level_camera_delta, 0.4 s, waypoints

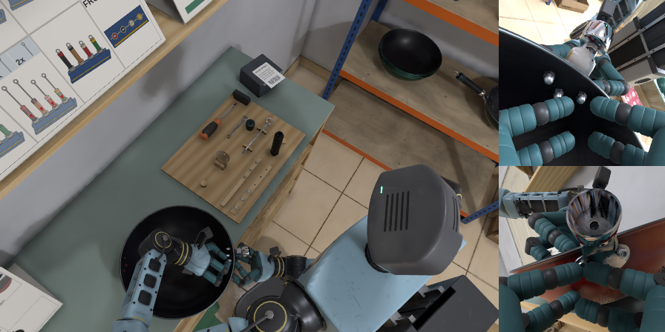R 31 1028 218, -95 -32 -5, -15 32 94, 0, tips 19 -7 109, 19 9 109, -19 1 108, -19 -9 119. L 28 1023 212, 82 56 -10, 33 -61 -72, 12, tips 19 14 109, 19 -14 109, -19 -14 109, -19 14 109. Base. Camera 1090, 8 88 46, 100 -9 0

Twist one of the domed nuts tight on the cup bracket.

R499500500500500500500t500503499i500497498m500498499r500501500 L505483495396460494501t500500500i500500501m500501500r500500500 B500500500
